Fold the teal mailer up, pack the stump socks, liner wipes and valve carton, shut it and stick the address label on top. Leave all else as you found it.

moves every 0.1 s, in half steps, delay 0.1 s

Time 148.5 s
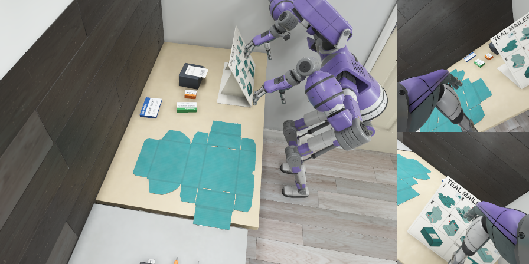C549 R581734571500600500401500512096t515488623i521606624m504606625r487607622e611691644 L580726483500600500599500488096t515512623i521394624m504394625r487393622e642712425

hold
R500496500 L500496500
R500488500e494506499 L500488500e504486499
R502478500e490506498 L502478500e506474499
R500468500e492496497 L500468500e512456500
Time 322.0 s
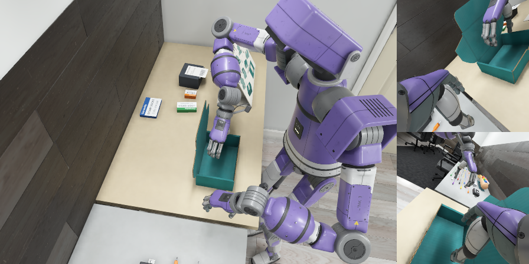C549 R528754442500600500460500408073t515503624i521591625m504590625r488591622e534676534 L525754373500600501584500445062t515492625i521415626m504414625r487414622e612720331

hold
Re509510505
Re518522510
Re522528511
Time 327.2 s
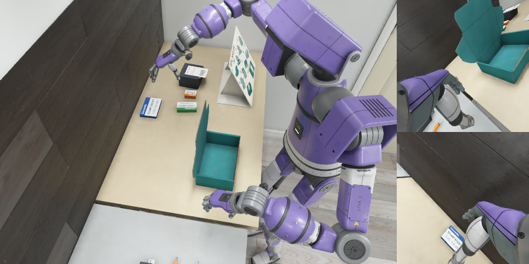C549 R466728520501600499400501496096t515490624i521602625m504604625r488604621e557660550 L525754373500600501584500445062t515492625i521415626m504414625r487414622e612720331

R454592534501518502500
R459594532503516503500
R460594530503512503500
R462596528502510501500
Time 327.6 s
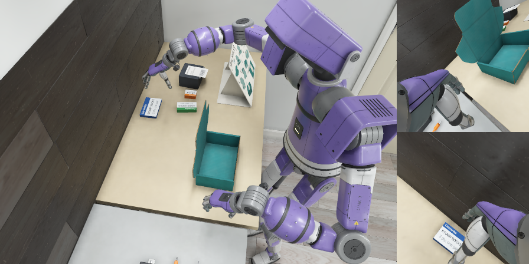C549 R457749527501600499400501509096t515490624i521602625m504604625r488604621e553689543 L525754373500600501584500445062t515492625i521415626m504414625r487414622e612720331

R467602519502506501500
R472598510503502503500
R484564506
R494520500503500503500
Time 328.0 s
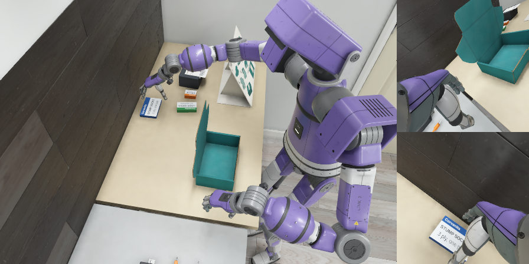C549 R452768530501600499401501512096t515490624i521602625m504604625r488604621e548701534 L525754373500600501584500445062t515492625i521415626m504414625r487414622e612720331

R498502499
hold
R496502501t500499500i500503499m500501500r500501500
R480518504t500498499i500504499m500503500r500503500
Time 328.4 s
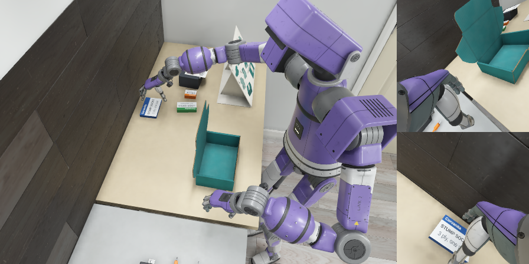C549 R451768530500600500401500512096t515490624i521603625m504604625r488604621e547702534 L525754373500600501584500445062t515492625i521415626m504414625r487414622e612720331

R466540509500502500500
R472558504
R485566502
R496554501
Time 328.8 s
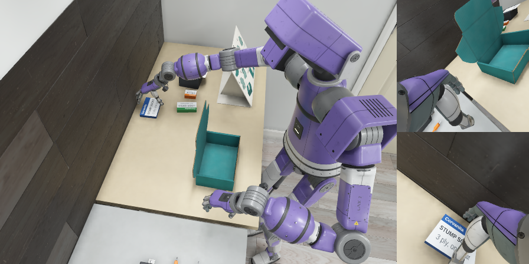C549 R446780531501600500401501513096t515488623i521606624m504606625r487607621e540707523 L525754373500600501584500445062t515492625i521415626m504414625r487414622e612720331

R498534499501502502500
R500518500
R499506502
hold
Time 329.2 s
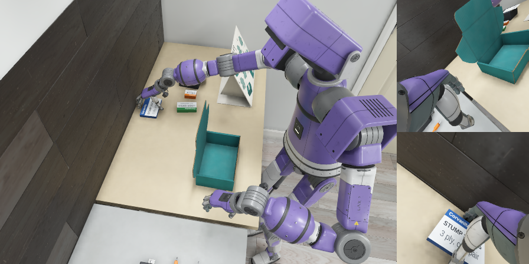C549 R446784531500600500401500514096t515488623i521606624m504606625r487607621e538708520 L525754373500600501584500445062t515492625i521415626m504414625r487414622e612720331

Rt500505502i500494501m500498500r500497500
Rt500511502i500488501m500492500r500491500
Rt500514501i500486501m500488500r500487500
Ri500495500m500487500r500488500
Rt500499500m500501500r500495500
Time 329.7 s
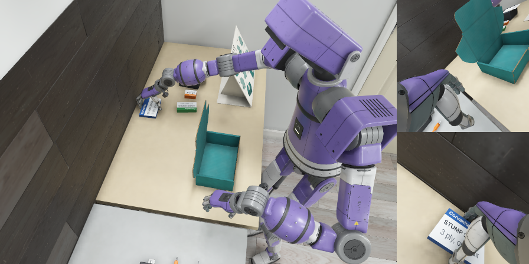C549 R445784532499600500401499514084t515498624i521595625m504599625r488596621e538708520 L525754373500600501584500445062t515492625i521415626m504414625r487414622e612720331

Rt500503502i499496501r500499500
Rt500509502i499493501m500504500r500498500
Rt500512502m500501501r500499500
Ri500493501m500498501
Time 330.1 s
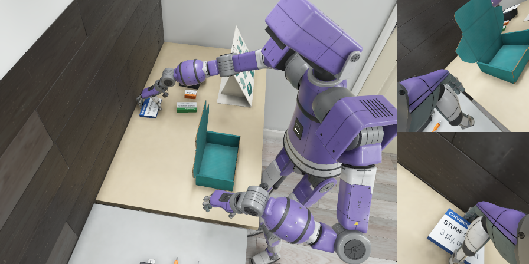C549 R446784532499600500401499514083t515498625i521594626m504599625r487594621e538708520 L526754373500600501584500445062t515492625i521415626m504414625r487414622e612720331

Rm500497501r500498500
Rt500510501
Rm500498500
hold
R502498499
R504464499
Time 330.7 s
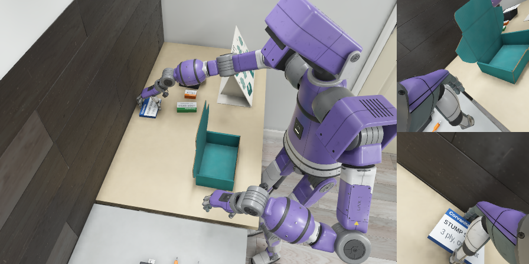C549 R446784531500600500401500514082t515499625i521594626m504598625r487594621e538708520 L525754373500600501584500445062t515492625i521415626m504414625r487414622e612720331

R508424500
R515402498
R523404492
R533406487498502499500
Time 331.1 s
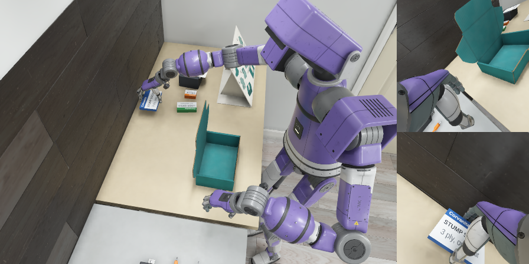C549 R449765531499600501401499514081t515499625i521594626m504597625r487595621e546702533 L525754373500600501584500445062t515492625i521415626m504414625r487414622e612720331

R543414484499504498500
R549414483498506499500
R553416483498506499500t499509500
R556418481498506499500e530398547
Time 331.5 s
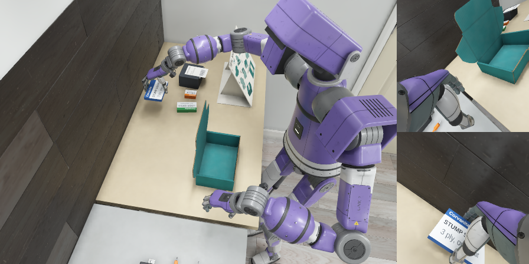C549 R459747527499600500402499518081t515499625i521594626m504597625r487595621e555688545 L525754373500600501584500445062t515492625i521415626m504414625r487414622e612720331

R551424482e516366538
R532448485501502498500e504392520
R512484489e495456503
Re498490499
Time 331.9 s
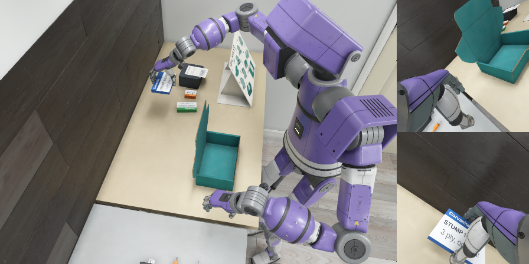C549 R467737524500600501402500520081t514499625i521594626m504597625r487594621e557668550 L526754373500600501584500445062t515492625i521415626m504414625r487414622e612721331

R499498502498500499500
hold
hold
B500500499
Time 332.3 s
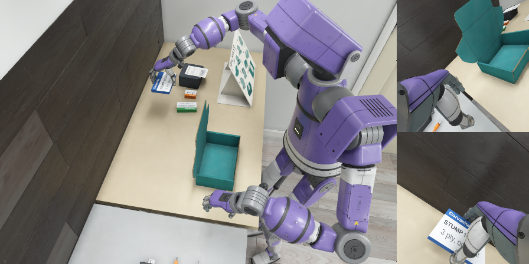C549 R467736524500600500402500520081t514499625i521594626m504597625r487594621e557667550 L525754373500600501584500445062t515492625i521415626m504414625r487414622e612720331

B495503490
B487507475
B481511461
B480512459
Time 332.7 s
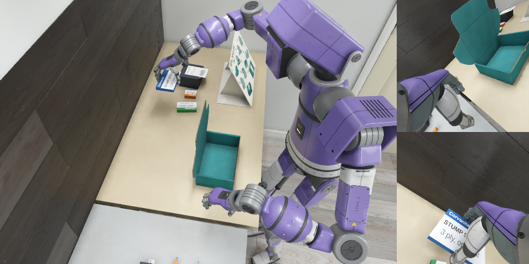C549 R478737532501600500404501527081t514499625i521594626m504597625r487594621e570667551 L527754378500600501580500440062t515492625i521415626m504414625r487414622e610720330

B484509469
B493504486
hold
hold
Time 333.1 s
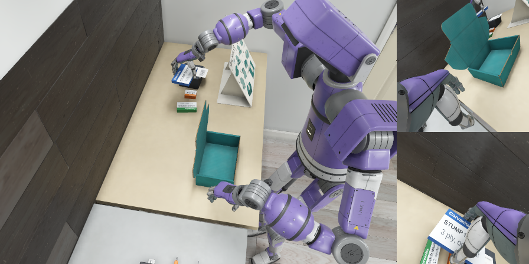C549 R489736538500600500405500532081t514499625i521594626m504597625r487594621e582667552 L529754381500600501576500435062t515492625i521415626m504414625r487414622e609720328

hold
hold
hold
hold
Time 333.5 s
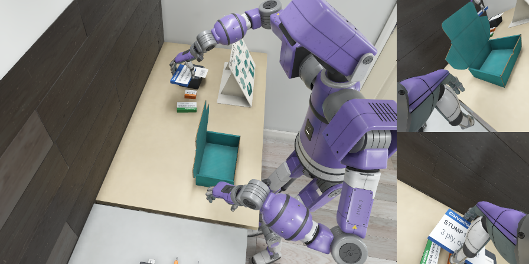C549 R489736538500600500405500532081t514499625i521594626m504597625r487594621e581667552 L529754381500600501576500435062t515492625i521415626m504414625r487414622e609720328

R502502498
R527508486502502502500e490426498
R555516475503502505500
R570522469503504507500t501511501i500491500m500498500r500497501
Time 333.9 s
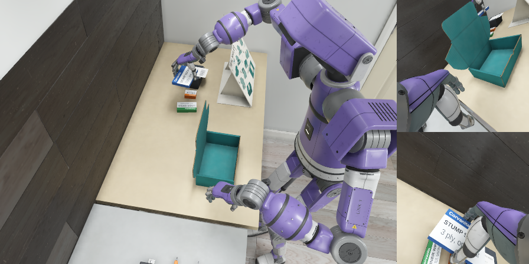C549 R494738535498600501405498533081t514499625i521594626m504597625r487594621e580655551 L528754381500600501576500435062t515492625i521415626m504414625r487414622e609720328

R585530464504508511500
R594532459508510515500
R601534454510512522500t500511501r500499500
R597534454514514527500
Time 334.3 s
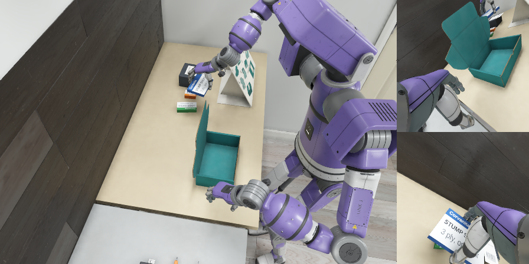C549 R514745527487599508409485539080t515499625i521594625m504595625r487594622e584651552 L528754381500600501576500435062t515492625i521415626m504414625r487414622e609720328

R597534452513516529500
R597534454513516529500
R597536454514514527500
R597536454512512522500
